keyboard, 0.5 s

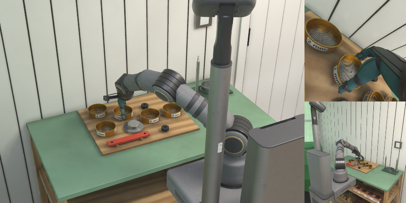R -128 1062 1629, 0 100 0, -10 0 100, 77, tips 13 -9 104, 18 80 106, 3 81 105. Base. Camera 1096, 0 53 85, 100 1 0

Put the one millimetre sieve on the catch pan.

> d14 r28 w7 x16 thumb 0 6 1 index -1 -5 -1 middle 0 -6 0
